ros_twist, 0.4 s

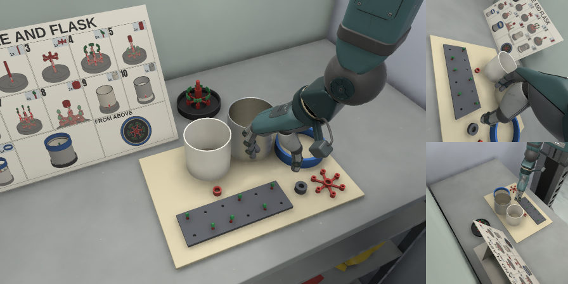R 444 139 95, -6 -13 -99, 89 45 -11, 69, tips 15 5 125, 21 89 126, 5 89 125. Base. Camera 131 447 573, 61 -34 -72, -50 -87 -1

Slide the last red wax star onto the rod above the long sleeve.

twist: {linear: {x: -0.099, y: -0.149, z: -0.080}, angular: {x: 0.14, y: -0.15, z: -0.52}}
gripper: {position: 0.069}
thumb: {thumb_x: 0.000, thumb_y: 0.000, thumb_z: 0.000}
index: {index_x: 0.000, index_y: 0.000, index_z: 0.000}
middle: {middle_x: 0.000, middle_y: 0.000, middle_z: 0.000}
cmd_vel: {linear: {x: 0.000, y: 0.000}, angular: {z: 0.000}}
